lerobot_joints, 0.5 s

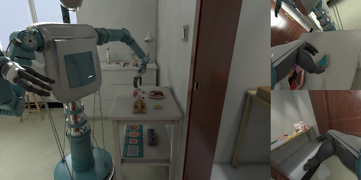R joints 8 23 44 137 58 -87 54, 423 -366 330, 54 66 -53, 80 -60 6, 96, tips 15 -12 123, 21 106 124, 4 106 125. L joints 59 96 -102 92 140 -55 -127, 222 489 47, 1 0 -100, -3 100 0, 57, tips 15 -11 125, 24 -83 126, 6 -83 125. Torso joints 332. Base. Camera 917 -629 485, -51 79 -34, 84 54 -2
{"right_j1.pos": 8.0, "right_j2.pos": 22.8, "right_j3.pos": 43.9, "right_j4.pos": 137.4, "right_j5.pos": 57.8, "right_j6.pos": -86.7, "right_j7.pos": 53.6, "right_grip.pos": 100, "right_thumb_x.pos": 15.0, "right_thumb_y.pos": -12.0, "right_thumb_z.pos": 123.1, "right_index_x.pos": 21.2, "right_index_y.pos": 105.6, "right_index_z.pos": 124.3, "right_middle_x.pos": 4.0, "right_middle_y.pos": 106.3, "right_middle_z.pos": 125.3, "left_j1.pos": 59.2, "left_j2.pos": 96.5, "left_j3.pos": -101.6, "left_j4.pos": 92.0, "left_j5.pos": 140.3, "left_j6.pos": -55.3, "left_j7.pos": -127.0, "left_grip.pos": 60, "left_thumb_x.pos": 15.4, "left_thumb_y.pos": -10.6, "left_thumb_z.pos": 124.6, "left_index_x.pos": 24.1, "left_index_y.pos": -83.0, "left_index_z.pos": 125.8, "left_middle_x.pos": 6.4, "left_middle_y.pos": -83.0, "left_middle_z.pos": 125.5, "t1.pos": 331.5, "forward.pos": 0.0, "left.pos": 0.0, "turn_left.pos": 0.0}

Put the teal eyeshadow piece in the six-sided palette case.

{"right_j1.pos": 8.0, "right_j2.pos": 22.8, "right_j3.pos": 43.9, "right_j4.pos": 137.4, "right_j5.pos": 57.8, "right_j6.pos": -86.7, "right_j7.pos": 53.6, "right_grip.pos": 100, "right_thumb_x.pos": 15.0, "right_thumb_y.pos": -12.0, "right_thumb_z.pos": 123.1, "right_index_x.pos": 21.2, "right_index_y.pos": 105.6, "right_index_z.pos": 124.3, "right_middle_x.pos": 4.0, "right_middle_y.pos": 106.3, "right_middle_z.pos": 125.3, "left_j1.pos": 58.6, "left_j2.pos": 94.9, "left_j3.pos": -102.6, "left_j4.pos": 90.4, "left_j5.pos": 141.6, "left_j6.pos": -54.6, "left_j7.pos": -128.8, "left_grip.pos": 54, "left_thumb_x.pos": 15.4, "left_thumb_y.pos": -15.6, "left_thumb_z.pos": 124.6, "left_index_x.pos": 24.1, "left_index_y.pos": -79.0, "left_index_z.pos": 125.8, "left_middle_x.pos": 6.4, "left_middle_y.pos": -78.0, "left_middle_z.pos": 125.5, "t1.pos": 331.5, "forward.pos": 0.0, "left.pos": 0.0, "turn_left.pos": 0.0}
